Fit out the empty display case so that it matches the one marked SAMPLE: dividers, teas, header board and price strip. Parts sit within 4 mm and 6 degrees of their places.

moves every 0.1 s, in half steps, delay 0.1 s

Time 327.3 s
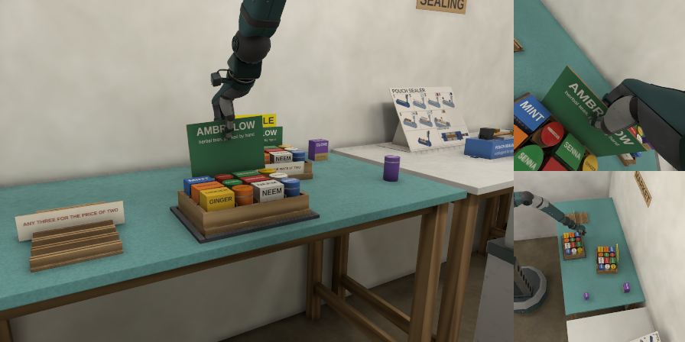C514 R479537483505600509446495584000t516540623i521554625m505553623e523423402

hold
hold
R499500497503498499500
R498500496506496501500
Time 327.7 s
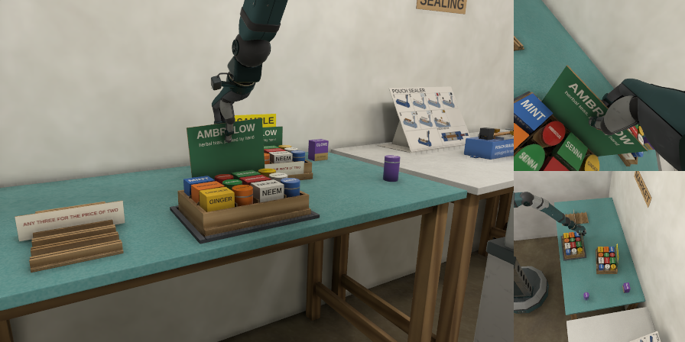C514 R479538483505600509446495584000t516540623i521554625m505553623e523423402

R498502496
R499506497
R500512500500500500500
R500514500
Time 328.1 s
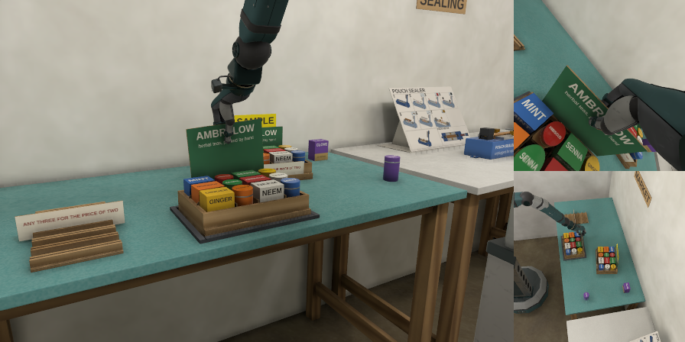C514 R478539483504599512445493583000t516540623i521554625m505553623e522423402

R500512500
R499508502
R498504503
R496500507
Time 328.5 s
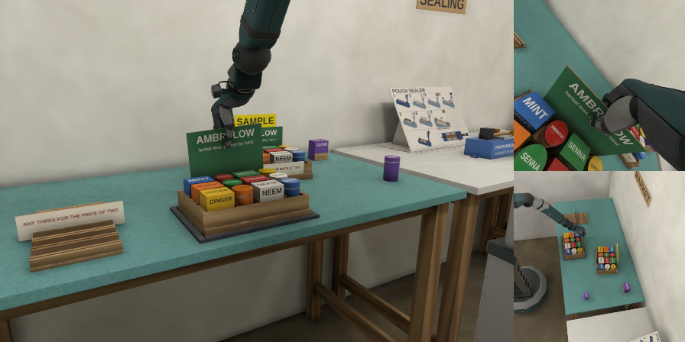C514 R478541483504599511445493583000t516540623i521554625m505553623e522426402

R495500509
R495500509
R500502500
R504500493
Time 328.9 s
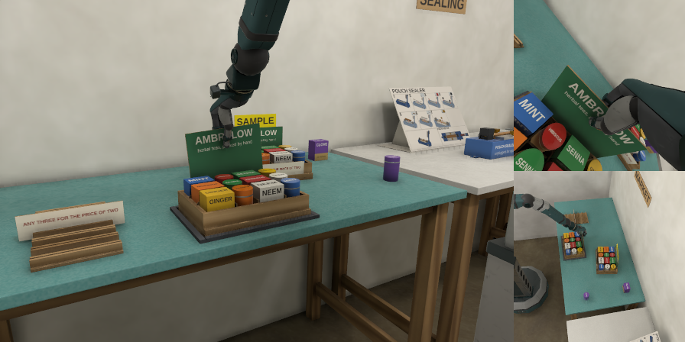C514 R477542485504599511445493583000t516540623i521554625m505553623e522428402

hold
hold
hold
R495504497
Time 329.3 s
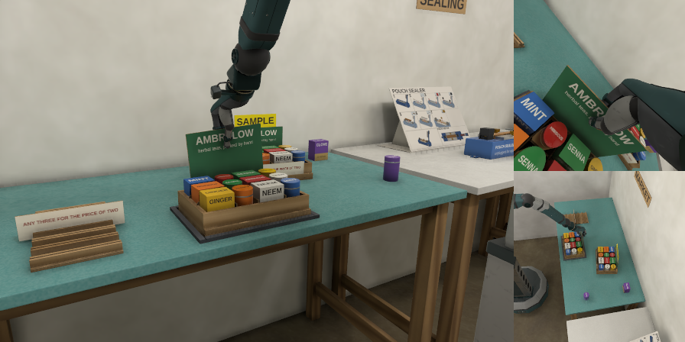C514 R478542484504599511445493583000t516540623i521554625m505553623e522427402

R491506492499500502500
R492508493
R499510497
R502514501
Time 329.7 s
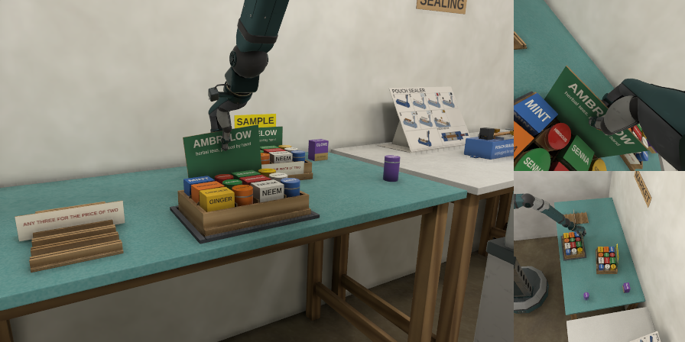C514 R477543483504599511445493583000t516540623i521554625m505553623e521428402

R502516501
hold
hold
hold
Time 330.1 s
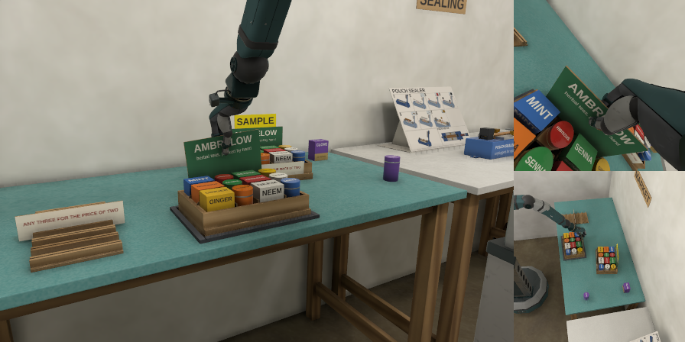C514 R477546483504599511445493583000t516540623i521554625m505553623e522431402

hold
R503518502
R507536504499500497500
R508540502
R506528501
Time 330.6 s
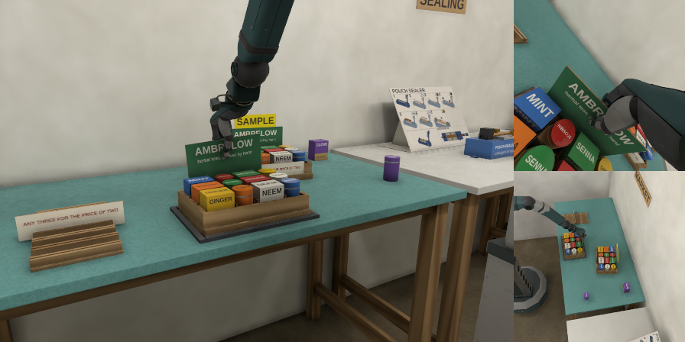C514 R478549483504599511445493583000t516540623i521554625m505553623e522435402

R503516499
hold
R500500500
hold
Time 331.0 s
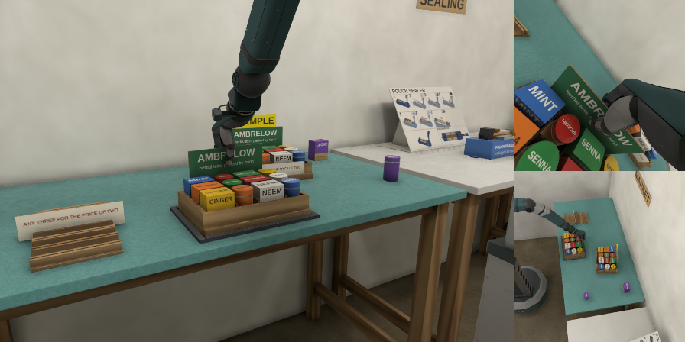C514 R478553484505599511445494583000t516540623i521554625m505553623e522439402

Rt500505498i500497499m500498499
Rt500502500i500499500m500499500
Rt500499500i500501500m500501500
Rt500497500i500503500m500503500
R500496500t500497500i500504500m500504500
R500482500i500503500m500503500
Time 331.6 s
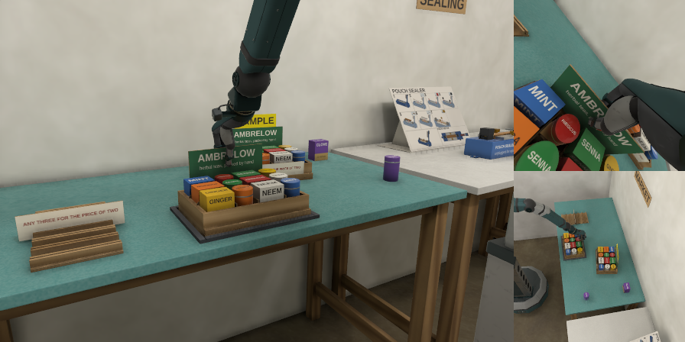C514 R478553484505599511445494583002t516538624i521556625m505555623e522439402

R500462500t500498500i500503500m500502501
R500440500t500498500m500502501
R497426493t500497500i500502500m500503501
R481446458499504509500m500502501
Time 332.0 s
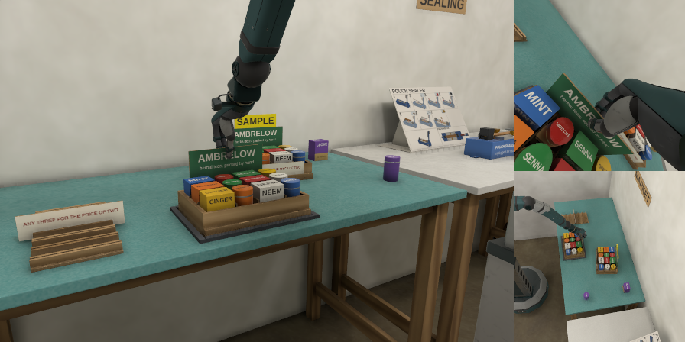C514 R478546484505599511445493583009t516535624i521559625m505558624e522431402

R466480421499510521500m500502501
R463510407498510522500t500499501
R467524416499508521500
R475526440498506515500
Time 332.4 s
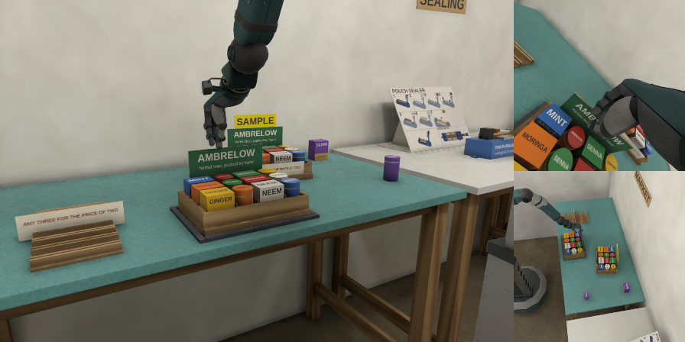C514 R472540470494599511450488586013t515533624i521560625m505560625e518419399

R483520459498504511500
R490512478499502506500
hold
hold
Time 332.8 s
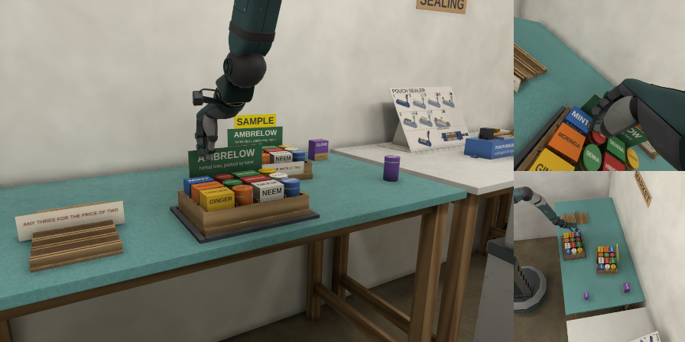C514 R469544461486598510454484587013t515532625i521560625m505561625e515420397

hold
hold
B503500500
B512500500
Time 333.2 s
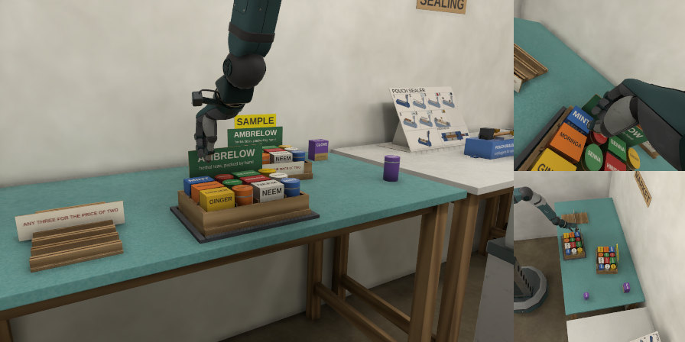C514 R468544461486598510454484587013t515532625i521560625m505561625e515420397

B525500500
B537500500
B547500500
B555500500
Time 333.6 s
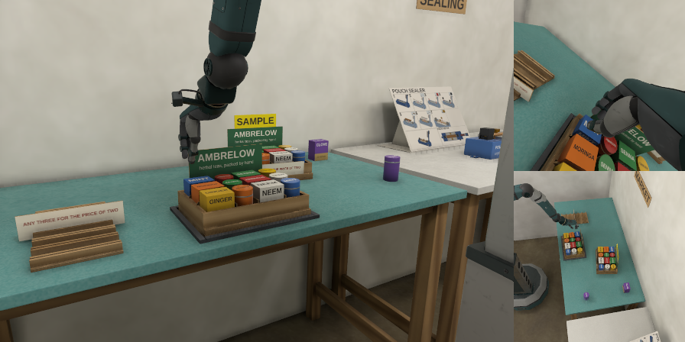C514 R458544457486598510454484587013t515532625i521560625m505561625e506420393

B562500499
B566500499
B568500500
B567500500
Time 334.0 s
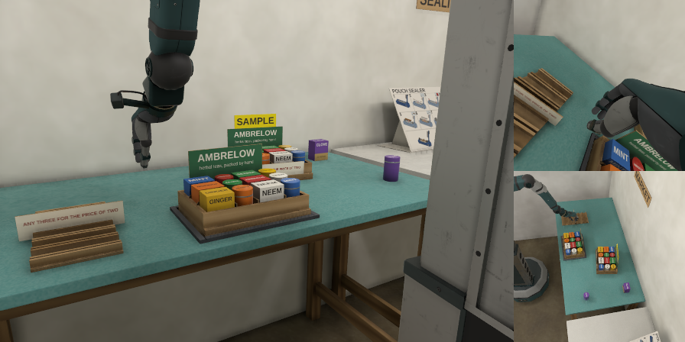C514 R433544447486598510454484587013t515532625i521560625m505561625e483420384

B563500500
B558500500
B550500501
B540500500
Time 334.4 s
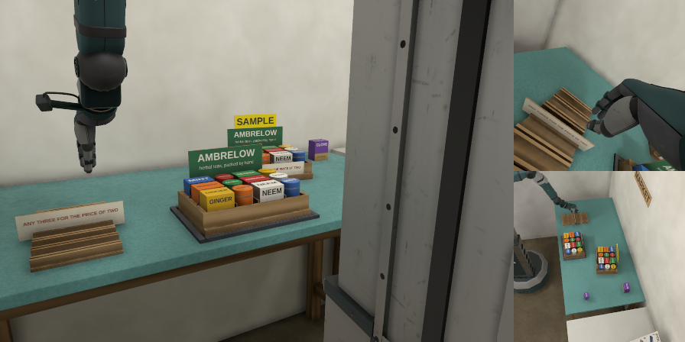C514 R409544438486599510454484587013t515532625i521560625m505561625e458420374

B528500500
B516500500
hold
hold
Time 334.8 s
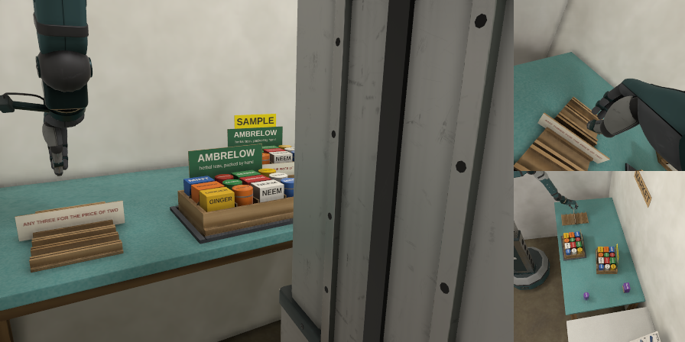C514 R399544434486599510454484587013t515532625i521560625m505561625e446420370

hold
hold
hold
R500518500
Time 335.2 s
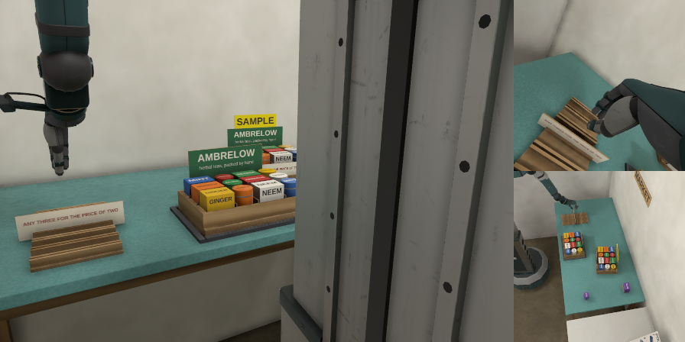C514 R400544434486598510454484587013t515532625i521560625m505561625e446420370

R502540501
R502564501
R500576500
R500574500
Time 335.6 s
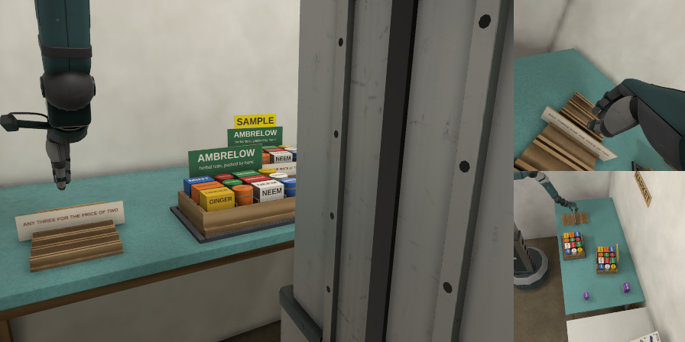C514 R400554434486599510454485587013t515533625i521560625m505561625e446427370

R500564500
R500548500
R501532498
R501516498
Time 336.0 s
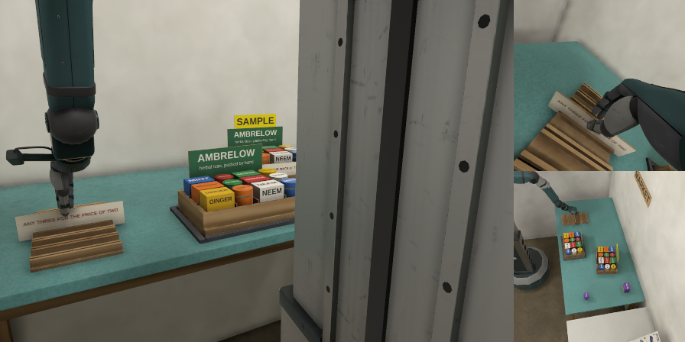C514 R400566434486599510454485587013t515533625i521560625m504561625e446441370

hold
hold
hold
Rt500507498i501498500m500497499
hold
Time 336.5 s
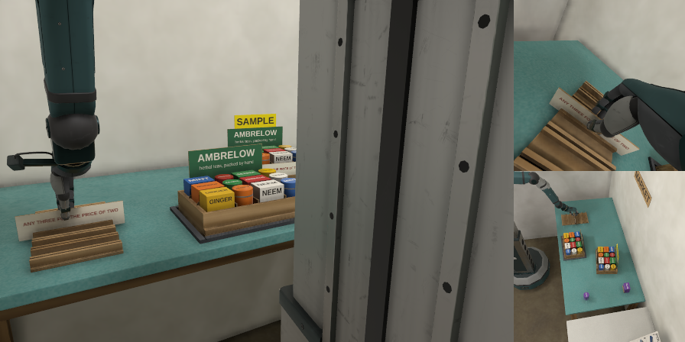C514 R400567434486598510454484587013t515533625i521560625m504561625e446443370

Rt501507498m500497499
Rt501505499i500497500m500497500
Rt501504499i500497499m500497499
Rt501504499i499497499m500497499
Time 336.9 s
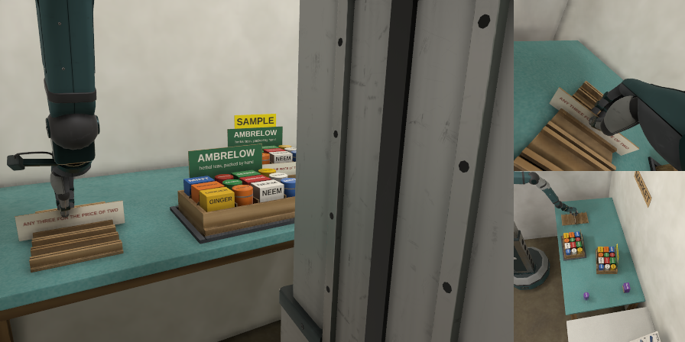C514 R400567434486598510454484587002t516541623i522558625m505557624e446443370

Rt500505499i499496499m500496498
Ri499497499
Ri500497499
Ri500496498m500496498
hold
Ri500496499
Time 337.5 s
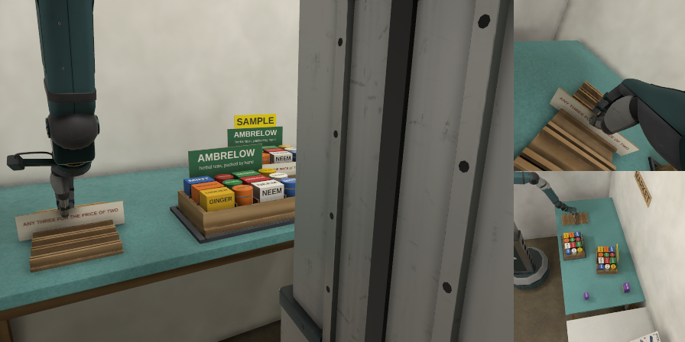C514 R400567434486598510454484587000t516541623i521556625m504556624e446443370

R502496501
R503476499
R510452492503500502500
R534440467515500507500
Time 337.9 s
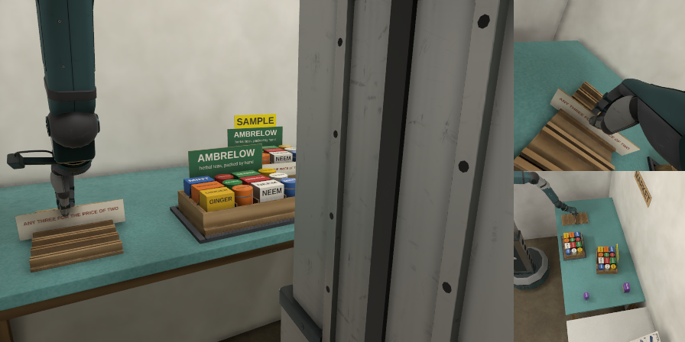C514 R400566434486599510454485587000t516541623i521555625m504555624e446441370

R561442439527498509500
R578448421535498512500
R582454419537500513500
R576462425533500511500
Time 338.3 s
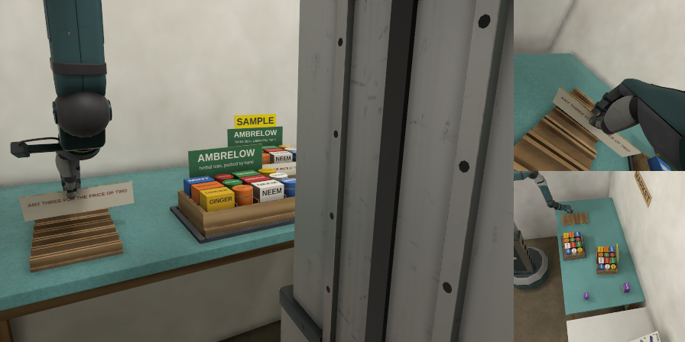C514 R410553424480594526455467583000t516541623i521555625m504555623e447427371

R566468435530502509500
R548478452524502507500
R534486467516502505500
R518494483
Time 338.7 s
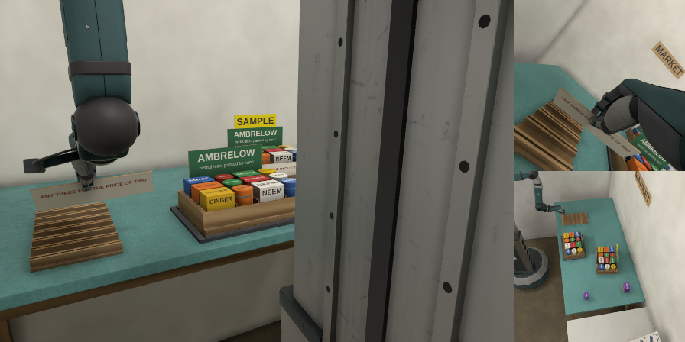C514 R424546411474585546458447574000t516541623i521555625m504555623e450428373

R506498494503500499500
hold
hold
hold
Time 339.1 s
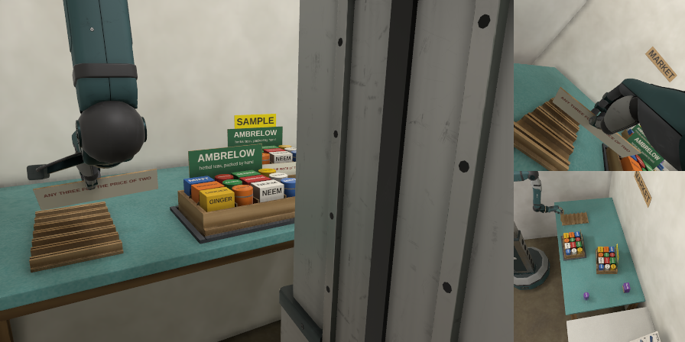C514 R426545409474583549459445572000t516541623i521555625m504555623e450429373

B495500500
B485500502
B474500503
B464500505
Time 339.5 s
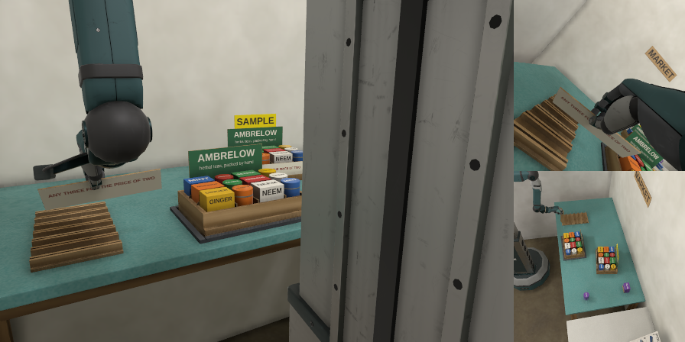C514 R429545410474583549458445572000t516541623i521555625m504555623e453429374

B455500506
B447500508
B441499509
B435499510
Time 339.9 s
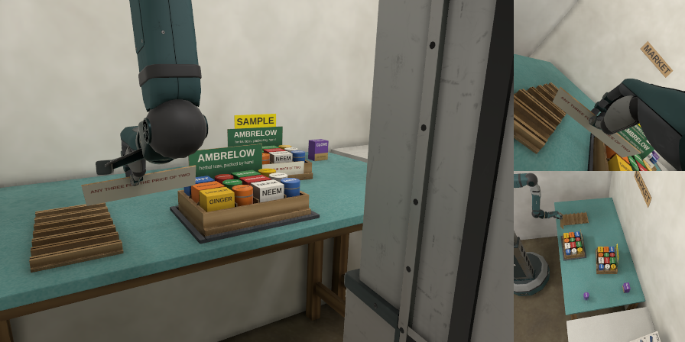C514 R446545416473583548457445572000t516541623i521555625m504555623e468429380

B432499508
B430500507
B430499508
B432499510
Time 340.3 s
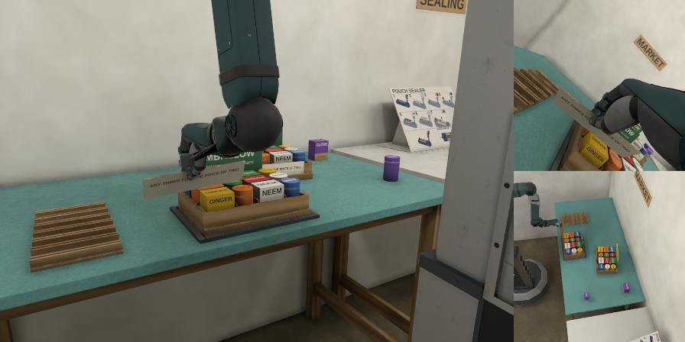C514 R470545426471583547456445571000t516541623i521555625m504555623e492429389

B435499509
B441500506
B448500506
B456500506
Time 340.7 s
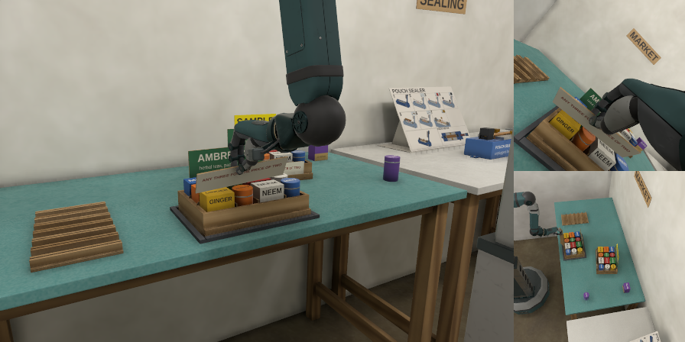C514 R491545435470583547454445569000t516541623i521555625m504555623e515429399

B465500506
B475500503
B485500502
hold
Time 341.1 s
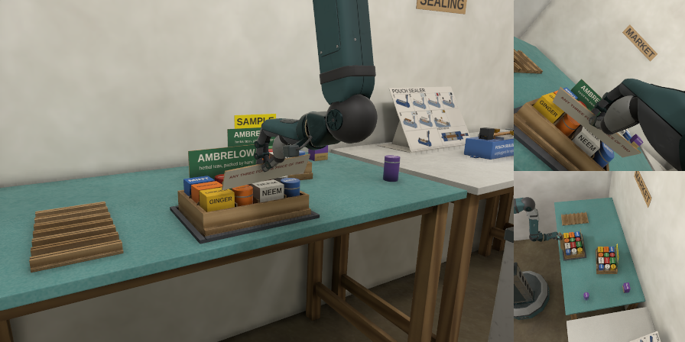C514 R502545439469583546453445569000t516541623i521555625m504555623e528429405

hold
hold
hold
R502500501
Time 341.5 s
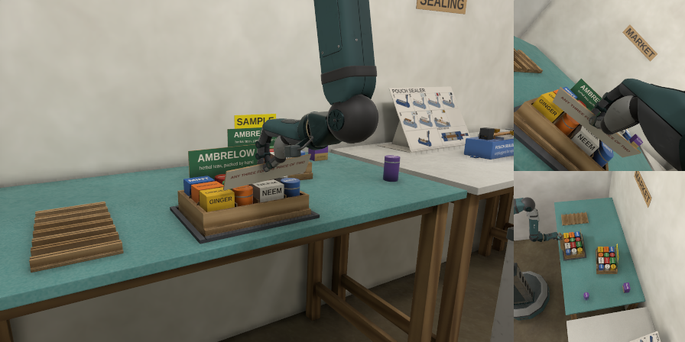C514 R502545439470583546453445569000t516541623i521555625m504555623e530429406

hold
hold
R495502496498500503500
R493502492497500508500
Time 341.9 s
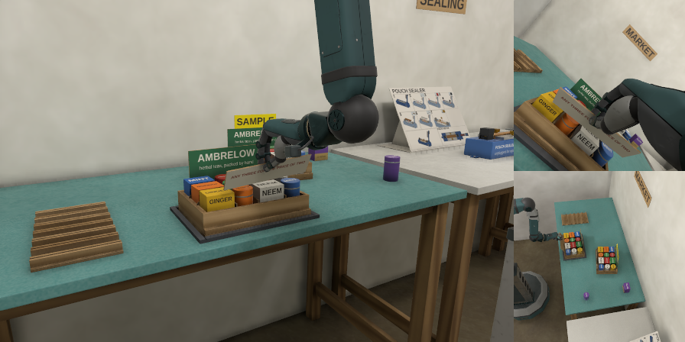C514 R502545440469583546453445569000t516541623i521555625m504555623e530429406

R493502492497500508500
R495506494496500505500
R496522495
R498540499499500502500
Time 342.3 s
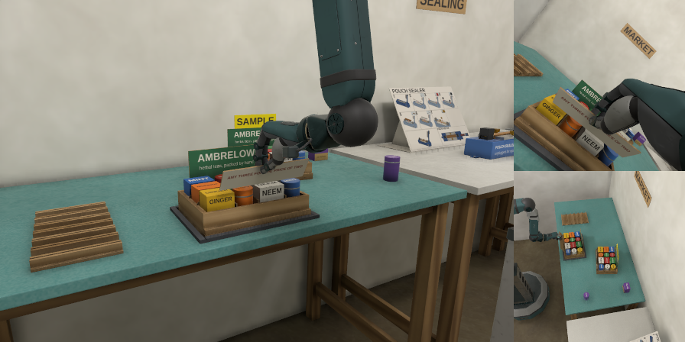C514 R501546438466583544456444570000t516541623i521555625m504555623e529430405

R500554500
R500560500
R500550500
R500536500
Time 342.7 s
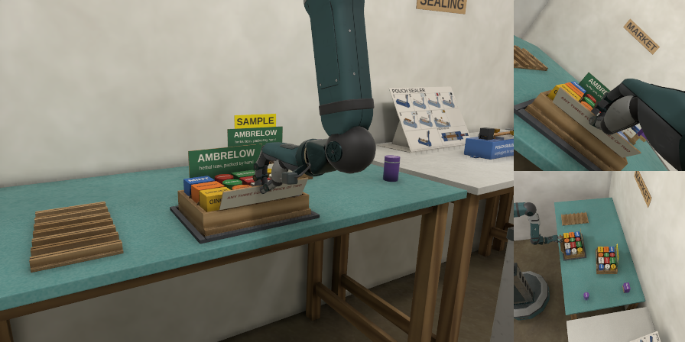C514 R501558438466583544456444571000t516541623i521555625m504555623e529441405

R501518498
R500506500
hold
hold
R501504498
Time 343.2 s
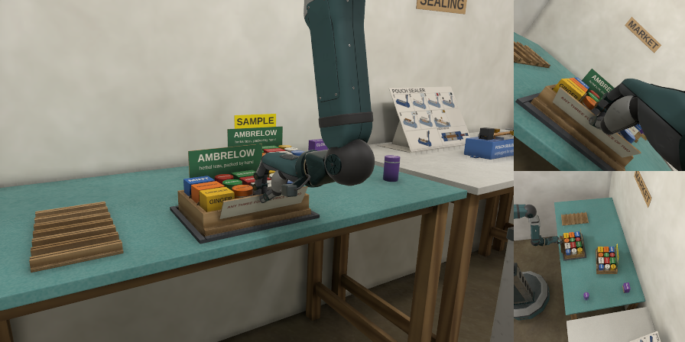C514 R501561438466583544456444571000t516541623i521555625m504555623e529445404

R502508501501500498500
R497508508
R491502516
R490502517
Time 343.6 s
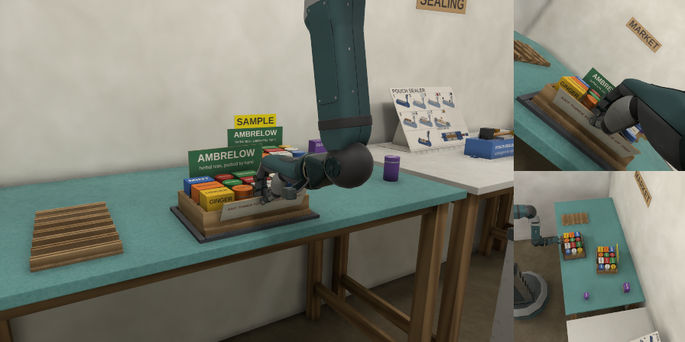C514 R500563439466583544456444570000t516541623i521555625m504555623e529447404

R492506514
R496510509
R499510504
R497508500
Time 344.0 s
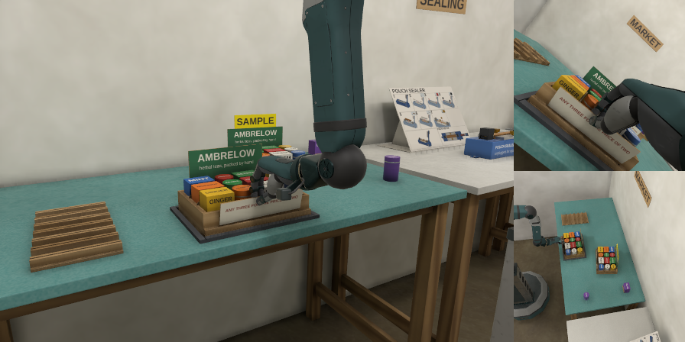C514 R499564442466583544456444570000t516541623i521555625m504555623e530448404

R494506498
R494504498499500502500
R495502496
R497502498
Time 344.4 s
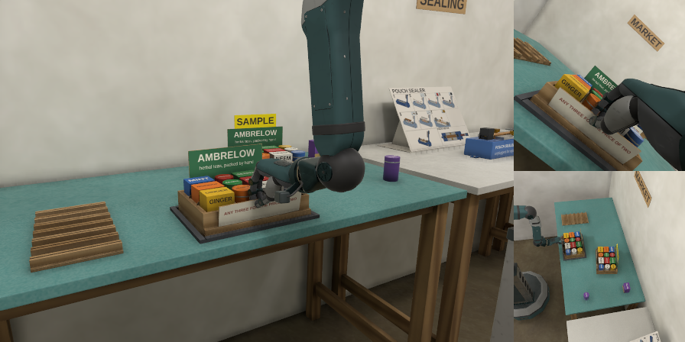C514 R498565441466583544456445571000t516541623i521556625m504555623e529449404

R497504500
R499506502
hold
hold
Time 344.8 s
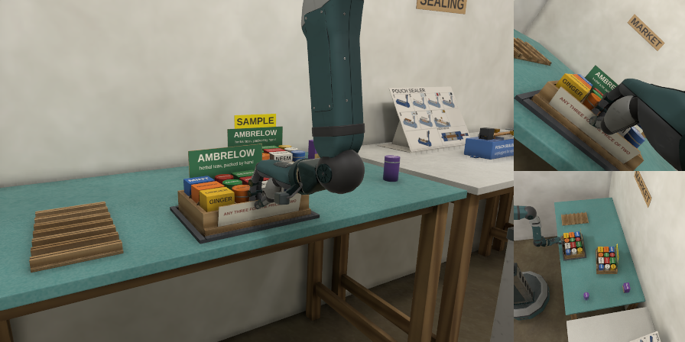C514 R498566441465583544456445571000t516541623i521556625m504555623e529450404

R500502500
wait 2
R501498498t500504499i500497499m500498499
R505494496t500501500i500499500m500499500
R505484496t500499500i500501500m500501500
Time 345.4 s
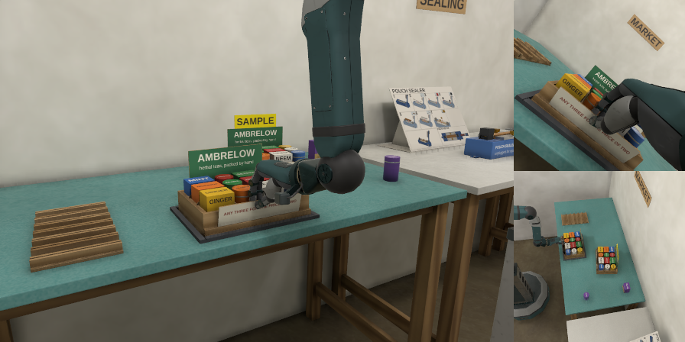C514 R498566441466583544456445571000t516541623i522556625m504555624e529450404

R505476496t500498500i500501500m500502500
R504482495
R501492498t500497500i500502500
Rt500496501m500501501
